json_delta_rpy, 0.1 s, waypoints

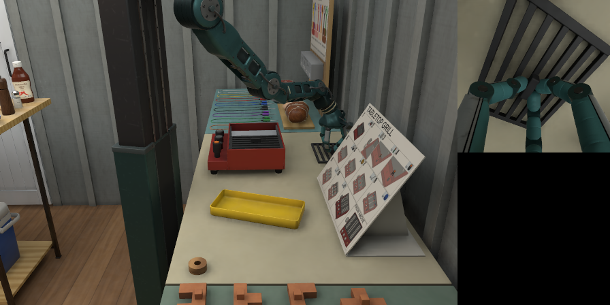R 434 421 23, 0 1 -100, -97 -23 0, 10, tips 0 -18 152, 9 5 149, -9 5 149. Base. Camera 473 -1066 627, -27 88 -39, 96 28 -3

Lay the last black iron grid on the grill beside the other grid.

{"arm": {"position": {"x": 0.3, "y": 0.3, "z": 1.1}, "rotation": {"roll": 0.0, "pitch": 0.1, "yaw": 0.0}, "grip": 0.00, "thumb": {"thumb_x": 0.0, "thumb_y": 15.5, "thumb_z": -7.6}, "index": {"index_x": -7.0, "index_y": -6.0, "index_z": -4.7}, "middle": {"middle_x": 7.0, "middle_y": -6.0, "middle_z": -4.7}}}
